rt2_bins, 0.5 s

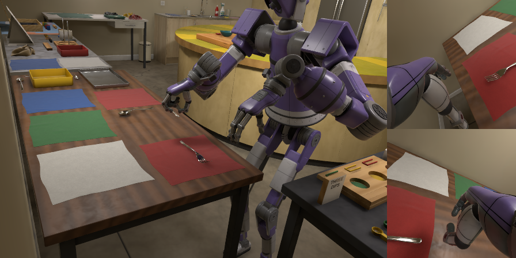R 518 -76 982, 12 5 -99, 91 -41 9, 8, tips 18 30 106, 18 64 108, 6 43 74, -10 40 66. L 474 249 1033, 0 0 -100, -100 7 0, 96, tips 15 12 123, 21 -106 124, 4 -106 125, -13 -107 122. Base. Camera 1109 815 1409, -55 -72 -41, -81 58 8

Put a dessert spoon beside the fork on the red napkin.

0 128 128 128 128 128 128 118 129 104 143 129 154 143 126 145 162 128 128 128 128 128 128 128 128 128 0 128 128 128 128 128 128 128 128 128 128 128 128 128 128 128
